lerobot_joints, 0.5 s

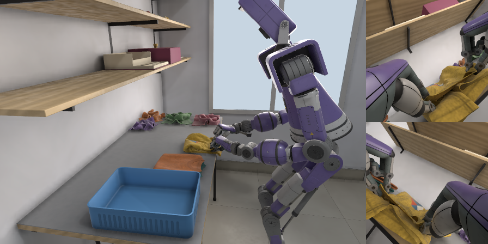R joints -6 12 -1 105 -57 24 63, 385 -131 23, 66 34 -67, 59 31 74, 0, tips 14 39 126, 17 52 126, 6 45 63, -10 43 56. L joints 0 9 -25 104 -1 7 -1, 386 -5 23, 67 -34 -67, -59 30 -75, 0, tips 15 -38 125, 17 -53 126, 6 -45 62, -10 -43 55. Torso joints 452. Base. Camera 285 1160 569, 21 -93 -32, -98 -21 -3
{"right_j1.pos": -6.4, "right_j2.pos": 12.5, "right_j3.pos": -1.5, "right_j4.pos": 105.3, "right_j5.pos": -56.6, "right_j6.pos": 24.2, "right_j7.pos": 62.9, "right_grip.pos": 0, "right_thumb_x.pos": 14.2, "right_thumb_y.pos": 38.6, "right_thumb_z.pos": 125.6, "right_index_x.pos": 17.2, "right_index_y.pos": 52.0, "right_index_z.pos": 125.8, "right_middle_x.pos": 6.0, "right_middle_y.pos": 45.2, "right_middle_z.pos": 62.8, "right_ring_x.pos": -10.1, "right_ring_y.pos": 43.0, "right_ring_z.pos": 55.6, "left_j1.pos": -0.5, "left_j2.pos": 9.4, "left_j3.pos": -25.0, "left_j4.pos": 103.5, "left_j5.pos": -1.1, "left_j6.pos": 7.4, "left_j7.pos": -1.1, "left_grip.pos": 0, "left_thumb_x.pos": 15.2, "left_thumb_y.pos": -37.6, "left_thumb_z.pos": 125.5, "left_index_x.pos": 16.7, "left_index_y.pos": -53.1, "left_index_z.pos": 126.1, "left_middle_x.pos": 6.3, "left_middle_y.pos": -45.1, "left_middle_z.pos": 62.4, "left_ring_x.pos": -9.9, "left_ring_y.pos": -42.8, "left_ring_z.pos": 55.4, "t1.pos": 452.0, "forward.pos": 0.0, "left.pos": 0.0, "turn_left.pos": 0.0}

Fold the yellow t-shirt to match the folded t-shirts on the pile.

{"right_j1.pos": -7.8, "right_j2.pos": 12.1, "right_j3.pos": -1.0, "right_j4.pos": 106.1, "right_j5.pos": -56.2, "right_j6.pos": 24.7, "right_j7.pos": 62.1, "right_grip.pos": 0, "right_thumb_x.pos": 16.9, "right_thumb_y.pos": 63.0, "right_thumb_z.pos": 116.1, "right_index_x.pos": 20.1, "right_index_y.pos": 29.7, "right_index_z.pos": 115.7, "right_middle_x.pos": 6.0, "right_middle_y.pos": 45.2, "right_middle_z.pos": 62.7, "right_ring_x.pos": -10.0, "right_ring_y.pos": 42.2, "right_ring_z.pos": 56.2, "left_j1.pos": -1.9, "left_j2.pos": 9.4, "left_j3.pos": -24.9, "left_j4.pos": 104.4, "left_j5.pos": -1.5, "left_j6.pos": 7.5, "left_j7.pos": -1.6, "left_grip.pos": 0, "left_thumb_x.pos": 17.1, "left_thumb_y.pos": -61.0, "left_thumb_z.pos": 115.9, "left_index_x.pos": 20.6, "left_index_y.pos": -29.4, "left_index_z.pos": 115.5, "left_middle_x.pos": 6.4, "left_middle_y.pos": -45.2, "left_middle_z.pos": 62.3, "left_ring_x.pos": -9.9, "left_ring_y.pos": -42.9, "left_ring_z.pos": 55.3, "t1.pos": 451.3, "forward.pos": 0.2, "left.pos": 0.0, "turn_left.pos": 0.0}
